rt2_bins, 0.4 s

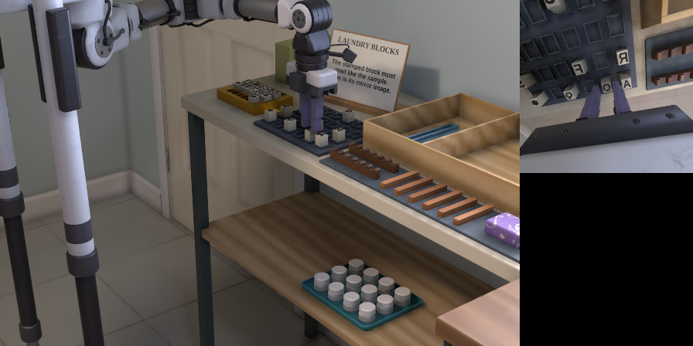R 625 -228 49, 0 -1 -100, -8 -100 1, 23. Base. Camera -502 -1459 690, 57 71 -41, 77 -63 -2

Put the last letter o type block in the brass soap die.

0 128 128 123 128 130 128 255 128 128 128
